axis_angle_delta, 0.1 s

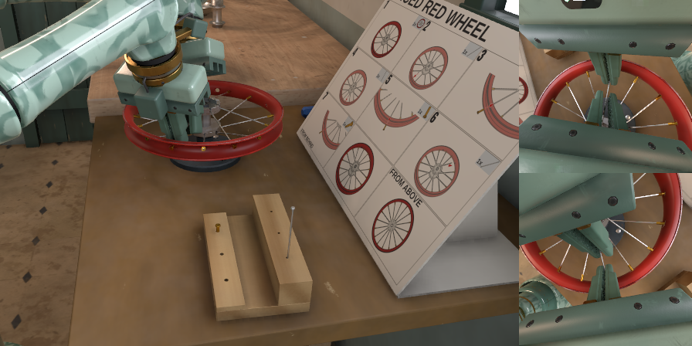R 540 130 75, 3 34 -94, 100 -7 0, 3. L 544 169 77, 20 -44 -88, -95 13 -29, 10. Base. Camera 806 -490 406, -19 84 -50, 97 24 3

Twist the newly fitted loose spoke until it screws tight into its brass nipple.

right position: 0.0 0.0 0.0; rotation: 0.41 0.73 0.55 0.1; gripper: 0.0
left position: -0.2 -0.1 0.1; rotation: 0.10 0.97 0.21 29.0
base: 0.0 0.0 0.0
